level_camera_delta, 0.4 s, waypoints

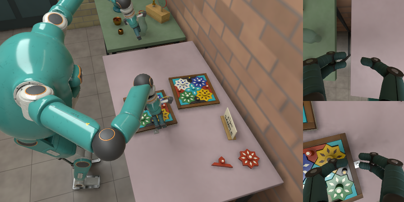R 54 850 579, 34 93 -11, 5 -14 -99, 23, tips 0 -21 129, 12 19 131, -12 19 131. L -65 777 1121, 28 94 19, 24 12 -96, 30, tips 0 24 129, 12 -23 131, -12 -23 130. Camera 1742, 1 77 63, 100 -1 0

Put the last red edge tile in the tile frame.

R633486410500483500499t500501500i500499500m500500500 L500500500500500500499i500501500m500500500
